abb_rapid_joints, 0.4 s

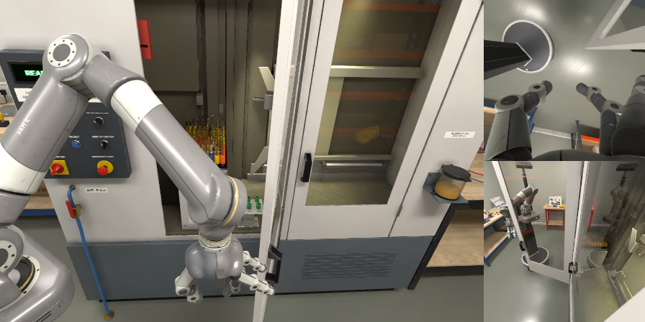R joints -6 43 -80 120 28 79 -79, 317 -346 1139, 3 8 -100, 75 -67 -3, 45, tips 0 -35 176, 30 125 157, 0 33 178, -30 125 157. Torso joints 911. Base. Camera 5 -603 1717, 73 45 -51, 54 -84 3
MoveAbsJ [-6.4,42.8,-79.8,119.8,28.1,79.0,-79.5], vmax, fine, tool0;
g_MoveTo 44.8;
Set_thumb [0.0,-35.0,175.6];
Set_index [30.3,124.7,157.0];
Set_middle [0.0,33.1,178.2];
Set_ring [-30.3,124.7,157.0];
Set_torso [911.3];
Set_base [0.0,0.0,0.0];

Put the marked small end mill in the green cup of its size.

MoveAbsJ [-18.4,41.7,-89.9,127.5,20.4,86.6,-69.2], vmax, fine, tool0;
g_MoveTo 45.3;
Set_thumb [0.0,-36.0,175.5];
Set_index [30.3,124.2,157.2];
Set_ring [-30.3,124.2,157.2];
